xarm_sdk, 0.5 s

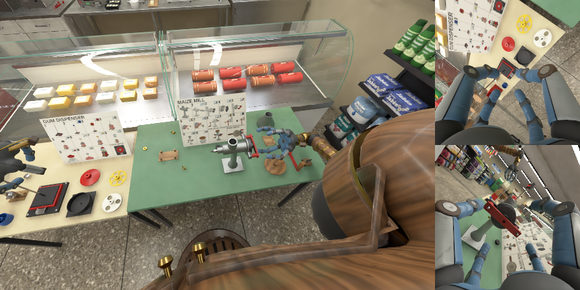R 489 -422 195, 17 98 10, 98 -18 4, 142, tips 0 -80 179, 78 0 179, 0 81 179, -78 0 179. L 564 518 385, 37 21 -91, -35 -87 -34, 56, tips 0 38 179, 37 0 179, 0 -38 179, -37 0 179. Base. Camera 102 -24 901, 53 -19 -82, -34 -94 0
right.set_servo_cartesian([488.5, -422.3, 195.3, 22.0, -83.8, -122.0])
right.set_gripper_position(616)
right.move_thumb(0.0, -79.8, 179.0)
right.move_index(78.4, 0.5, 179.2)
right.move_middle(-0.1, 81.4, 178.8)
right.move_ring(-78.4, -0.1, 179.0)
left.set_servo_cartesian([564.0, 517.7, 385.2, -159.4, -14.5, -27.0])
left.set_gripper_position(243)
left.move_thumb(0.0, 37.9, 178.6)
left.move_index(37.5, 0.0, 178.9)
left.move_middle(0.0, -37.5, 179.0)
left.move_ring(-37.5, 0.0, 179.0)
base.move(0.0, 0.0, 0.0)

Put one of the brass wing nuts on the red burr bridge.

right.set_servo_cartesian([510.2, -432.7, 278.0, 97.2, -68.2, -196.6])
right.set_gripper_position(466)
right.move_thumb(0.0, -66.0, 178.9)
right.move_index(56.2, 0.4, 179.2)
right.move_middle(0.0, 58.2, 178.8)
right.move_ring(-55.6, -0.1, 179.0)
left.set_servo_cartesian([563.8, 517.3, 385.5, -159.4, -14.5, -27.0])
left.set_gripper_position(244)
left.move_thumb(0.0, 37.7, 178.6)
left.move_index(37.9, 0.0, 179.1)
left.move_middle(0.0, -37.9, 179.1)
left.move_ring(-37.9, 0.0, 179.1)
